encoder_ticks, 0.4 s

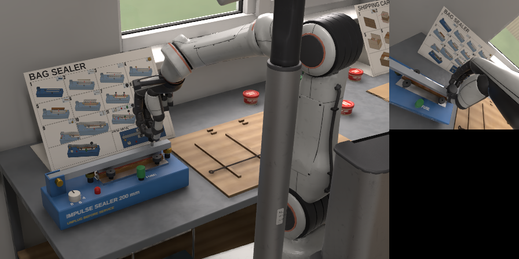R joints -17 -9 123 -25 35 15, 551 141 163, 1 0 -100, 100 8 1, 28, tips 21 43 176, 34 92 178, 8 92 177, -14 61 79, -31 60 72. Torso joints 388. Base. Camera -729 631 887, 80 -39 -47, -43 -90 1
1852,1944,3450,1764,2444,2219,28,21,43,176,34,92,178,8,92,177,-14,61,79,-31,60,72,388,0,0,2048

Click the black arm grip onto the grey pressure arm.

1858,1947,3452,1780,2436,2210,13,23,60,172,32,83,176,8,85,175,-15,61,79,-31,60,72,388,0,0,2048
